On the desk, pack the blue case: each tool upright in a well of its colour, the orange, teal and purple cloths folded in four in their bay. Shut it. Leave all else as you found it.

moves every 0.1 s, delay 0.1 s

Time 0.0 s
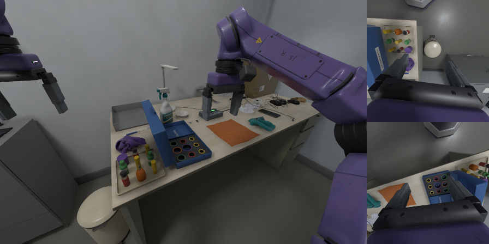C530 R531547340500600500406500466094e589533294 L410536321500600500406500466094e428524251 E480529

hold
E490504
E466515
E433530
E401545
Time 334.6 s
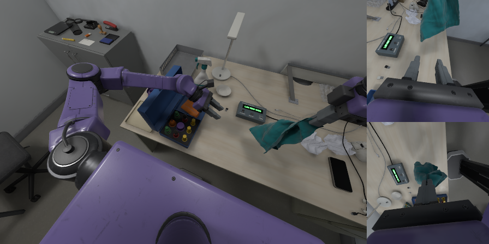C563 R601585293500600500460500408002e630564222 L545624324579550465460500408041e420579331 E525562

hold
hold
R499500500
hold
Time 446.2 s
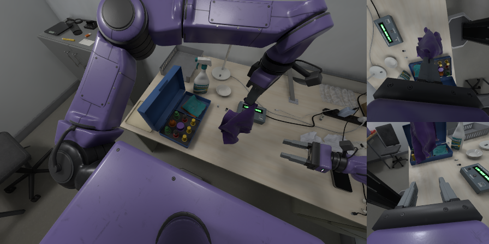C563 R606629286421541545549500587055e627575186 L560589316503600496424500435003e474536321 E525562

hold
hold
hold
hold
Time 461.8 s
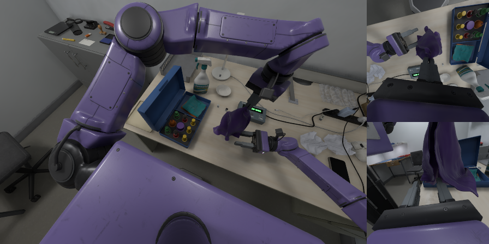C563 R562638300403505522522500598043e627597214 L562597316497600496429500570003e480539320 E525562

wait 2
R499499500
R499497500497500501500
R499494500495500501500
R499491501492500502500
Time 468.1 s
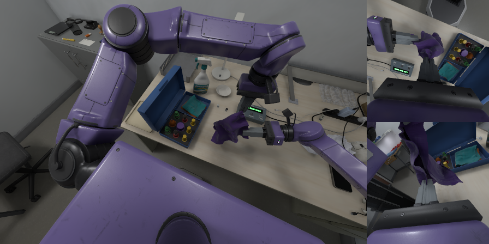C563 R566625302408536519531531590002e631584212 L556599314502599489402504521003e471542325 E525562

R506491496501499488500 L492502498498480499500
R507491496501500488500 L493503499498481499500
R506491496501500488500 L493503498498481499500
R507491496500500489500 L493503498497481500500
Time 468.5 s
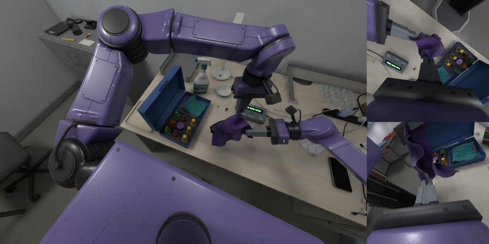C563 R568622301414547518534527590002e631581210 L554600314505599488400505498003e467543327 E525562

R507491496500499489500 L493502498497480500500
R507491497500499489500 L492502499497480500500
R507491497500499489500 L492502499498480499500
R507491497500499488500 L492503499498480499500
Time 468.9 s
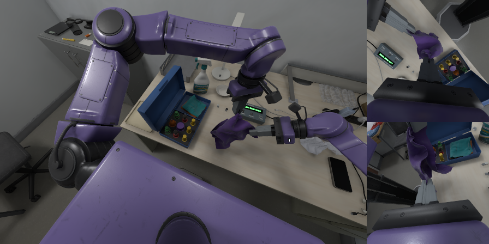C563 R571619300420558518536522591002e631578208 L551601313508599486403505476003e463544329 E525562

R507491496501499488500 L492503499498480500500
R507491496501499488500 L493503498498480500500
R507491496501500489500 L493503498498480500500
R507491496500500489500 L493502499498481499500
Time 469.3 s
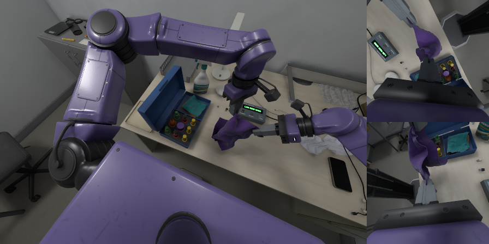C563 R573616299428568518538517591002e631576207 L549602313512598486411504455003e459545330 E525562

R507490497500500489500 L492502499497481499500e487499501
R507490497500499488500 L492502499497480499500e487499501
R507490497500499488500 L492503499497480500500e488500501
R508490496501499488500 L492503499498480500500
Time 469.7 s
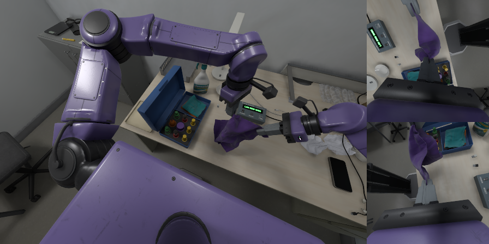C563 R575613298437576517540512591002e631574207 L547603312516598486423504436003e455545331 E525562

R508491496501499489500 L493503499498480500500
R508490496501499489500 L493502499498480500500
R507490496500500489500 L493502499498481499500
R507490497500500489500 L492502499498481499500
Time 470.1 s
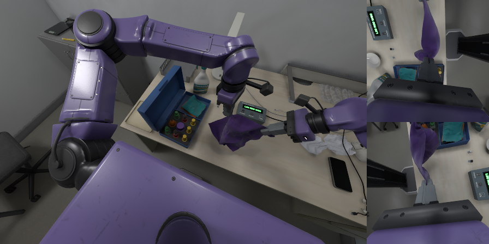C563 R578610296448583518540506592002e631572207 L544604312519597488439502421003e451546332 E525562

R506491497500500490500 L493502499498483500500
R505493498500499492500 L494502499498486500500
R504495498500499494500 L496501499499491500500
L498501500
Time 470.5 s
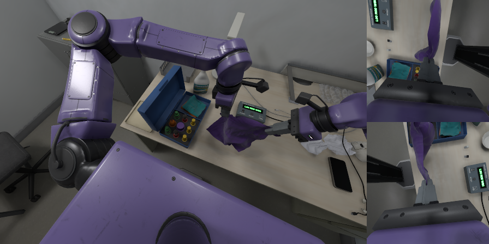C563 R580607295457589518540501592002e631570207 L542604312522597490456500410003e448546332 E525562

L499500500500497500500
hold
L500500500
hold
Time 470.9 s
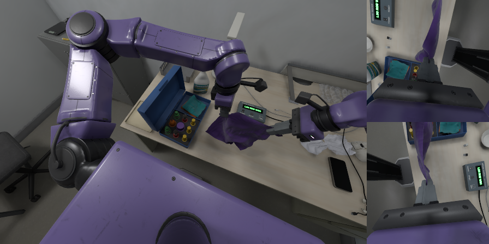C563 R581606295460590517540500592002e631569208 L542605312522597490460500408003e447546332 E525562

hold
hold
hold
hold
